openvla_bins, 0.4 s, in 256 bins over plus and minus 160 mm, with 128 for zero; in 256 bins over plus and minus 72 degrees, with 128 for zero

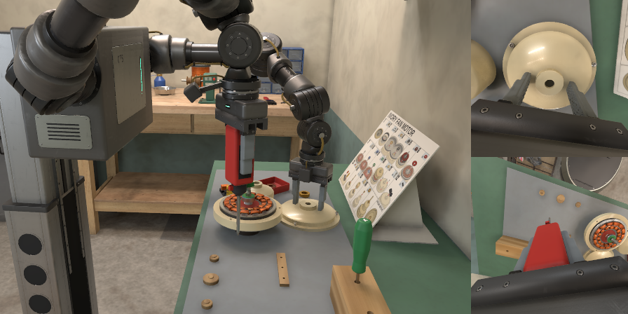R 7 11 739, -1 95 32, -47 -29 84, 42. L 205 129 1139, -2 95 31, 85 18 -50, 65. Base. Camera 539, 2 -95 -32

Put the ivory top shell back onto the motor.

128 128 128 128 128 128 69 129 128 128 128 128 128 86 128 128 128
